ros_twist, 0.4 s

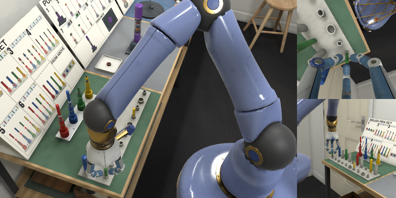R 439 86 60, 0 -1 -100, -50 86 -1, 20, tips 0 -18 147, 16 9 146, -15 9 146. Base. Camera 257 420 801, 15 -64 -75, -95 -31 7

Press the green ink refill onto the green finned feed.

twist: {linear: {x: -0.001, y: 0.001, z: -0.016}, angular: {x: 0.00, y: 0.00, z: 0.00}}
gripper: {position: 0.020}
thumb: {thumb_x: 0.000, thumb_y: 0.000, thumb_z: 0.000}
index: {index_x: 0.000, index_y: 0.000, index_z: 0.000}
middle: {middle_x: 0.000, middle_y: 0.000, middle_z: 0.000}
cmd_vel: {linear: {x: 0.000, y: 0.000}, angular: {z: 0.000}}
